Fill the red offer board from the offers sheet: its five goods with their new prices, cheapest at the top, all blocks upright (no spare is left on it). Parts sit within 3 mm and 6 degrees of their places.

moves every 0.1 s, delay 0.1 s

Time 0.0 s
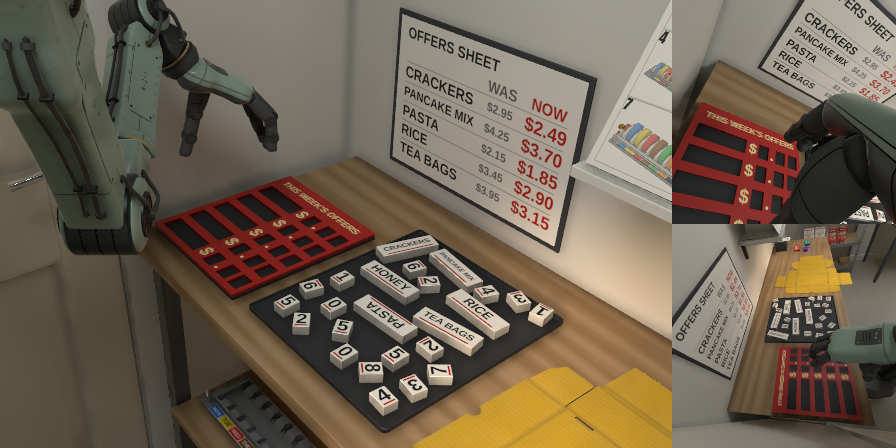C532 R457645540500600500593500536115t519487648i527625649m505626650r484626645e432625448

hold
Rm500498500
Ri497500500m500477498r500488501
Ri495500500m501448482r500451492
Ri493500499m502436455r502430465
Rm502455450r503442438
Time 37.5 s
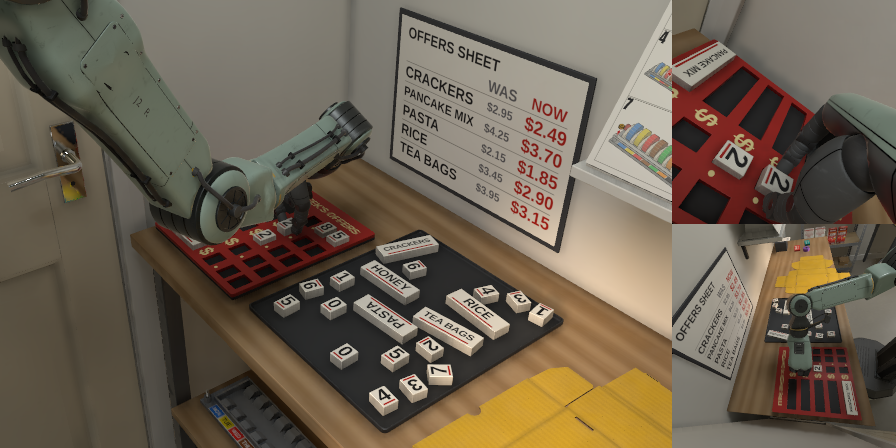C532 R483686543498600501439499579011t520535649i521577650m508553586r486549577e461619450

Rt500499500
Rt500499500i500502500
Rt500498500
Rt500496500i499504500
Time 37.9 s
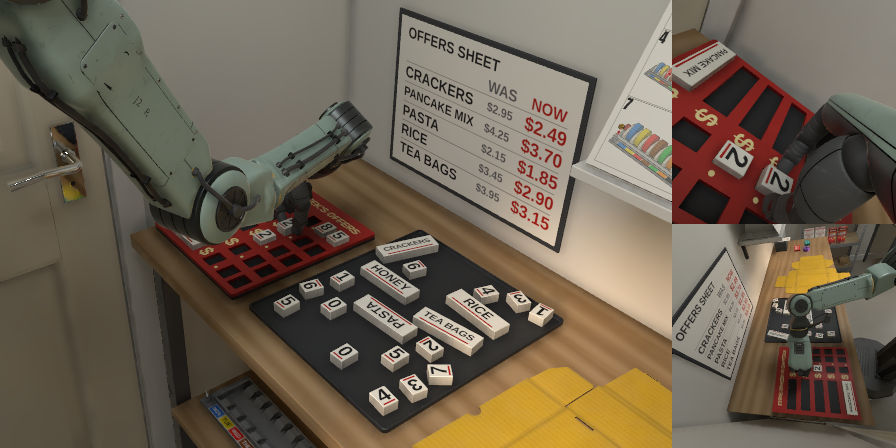C532 R483686543498600501439499579012t520534649i521578650m508553586r486549577e461619450

Rt500495500
hold
Rt500497500i499502499
R500497500
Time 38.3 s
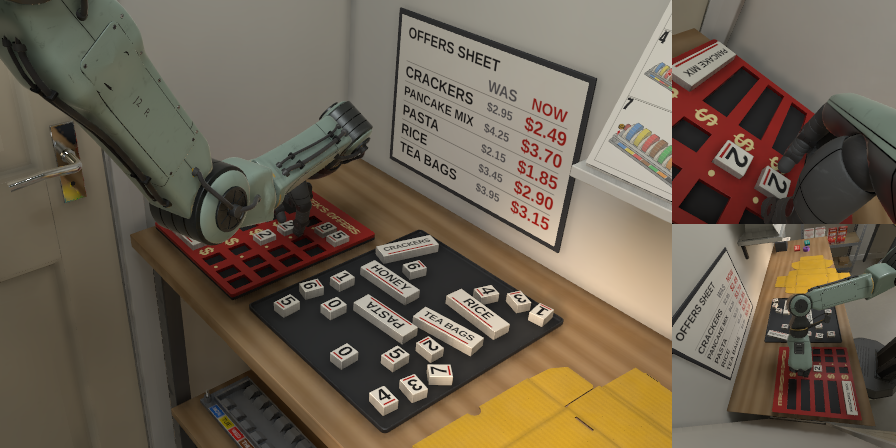C532 R483686543498600501439499579018t519530648i520581650m508553586r486549577e461619450

R500490500i500500499
R503487498500501500500t500501500i500499500m500500501r500500501
R508490496t500502500m500500502r500500502
R518494491500502500500i500500501m500500503r500500503
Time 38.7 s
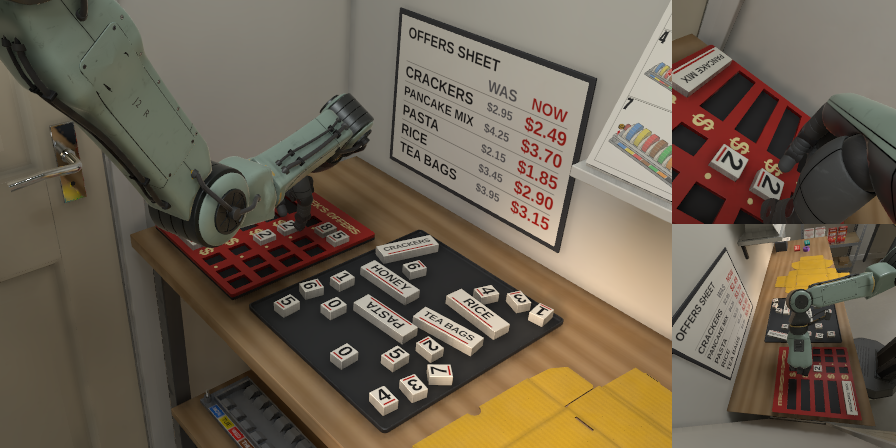C532 R484682543499600501440499580019t519529648i520582649m508552586r486549577e461620449

R530496486500503500500
R539498480500504500500
R546499476500505500500m500500501
R550500474500505500500
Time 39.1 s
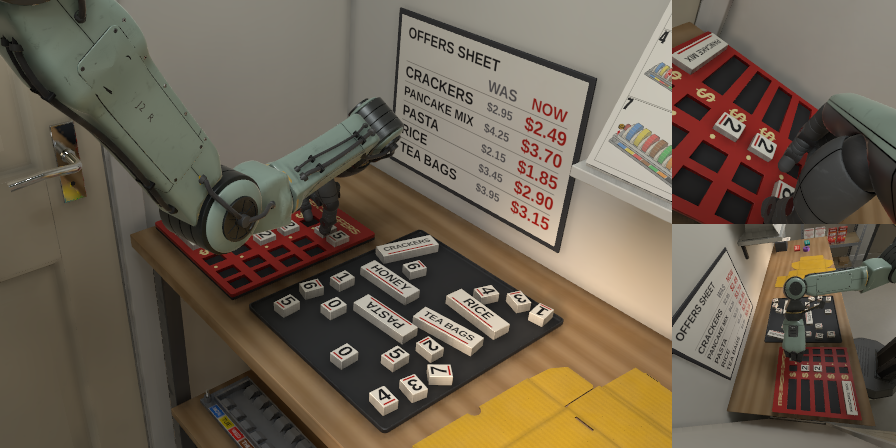C532 R498680535499600501444498583018t520530648i520582650m508552589r486549580e465620446

R550500474500505500500
R550500474499505500500
R550500474499505499500
R548500476500505499500
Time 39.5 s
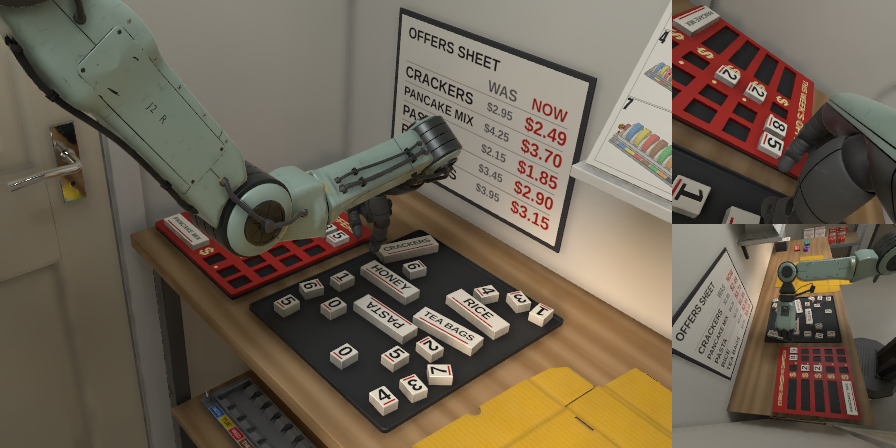C532 R520680522498600502451498587018t520530648i520582650m508552589r486549580e474618442

R542501478500505500500
R533502483500504499500
R522503488
R512503493499501499500
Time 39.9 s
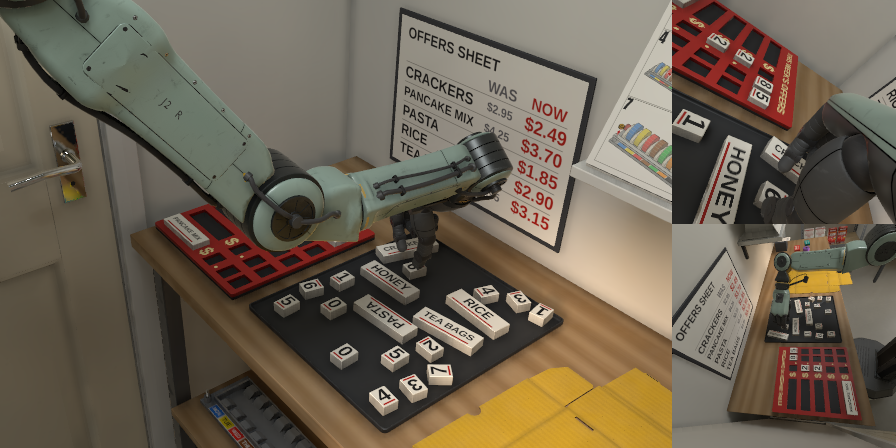C532 R537681513499600502457497590017t520530648i520582650m508552589r486549580e484614440

R505501498
hold
hold
R499505506
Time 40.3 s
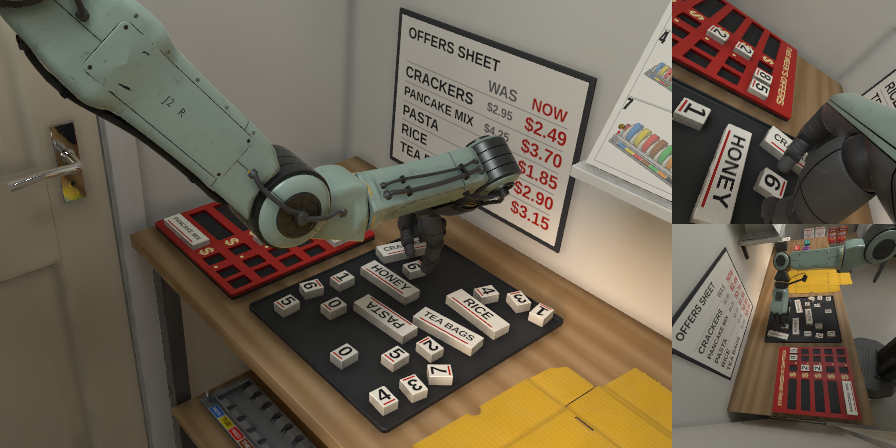C532 R539682511499600501457498590017t520530648i520582650m508552589r486549580e486612440

R498511510
R498514507
R499514503t500501500i500497500
R500509501t500504500i500494500
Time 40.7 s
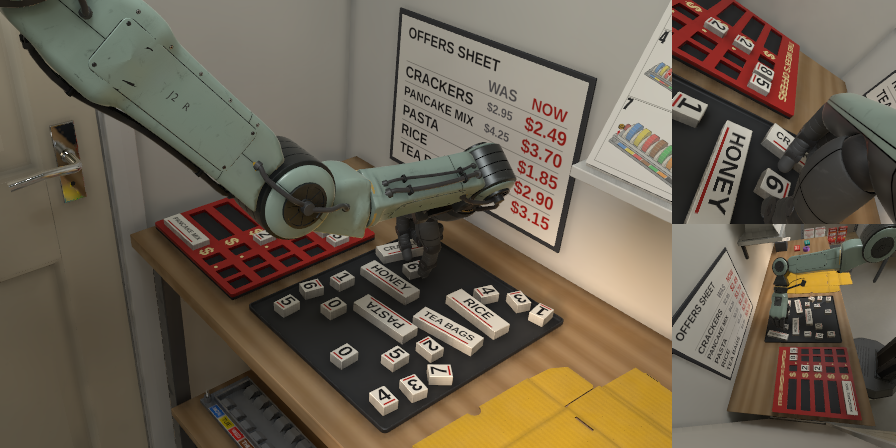C532 R539687514499600501457499590017t520530648i520582650m508552589r486549580e487611442

hold
Rt500504500i501494500
R499499499t500504500i501495500
R500496500t500501500i500497499
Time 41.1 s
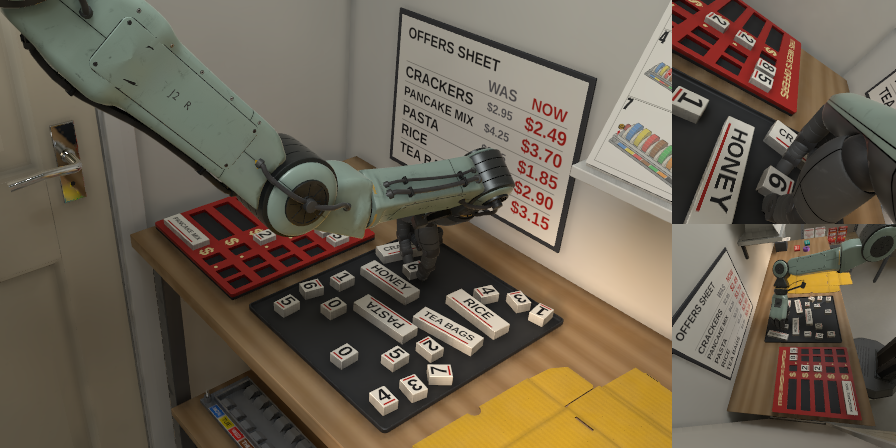C532 R539688514499600501457498590011t520534649i521576651m508552589r486549580e488610442

R500492500i500498499m500500498r500500498
R500486500m500500497
R499484500500501500500r500500498
R498486501500505500500
